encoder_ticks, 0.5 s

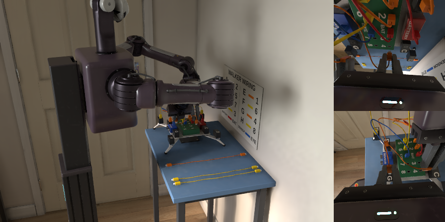R joints 86 16 -103 105 -38 -10 91, 404 169 143, 10 63 -77, 99 -16 0, 12. L joints 97 48 -113 90 -55 29 37, 509 163 127, -9 -50 -86, 99 -17 -1, 12. Torso joints 749. Base. Camera -170 -1166 789, 34 86 -38, 93 -37 -2
3031,2231,878,3240,1620,1932,3084,12,3147,2599,768,3077,1427,2382,2473,12,749,0,0,2048

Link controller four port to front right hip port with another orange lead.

3015,2226,865,3226,1640,1929,3060,0,3122,2615,772,3070,1454,2390,2471,0,750,0,0,2048
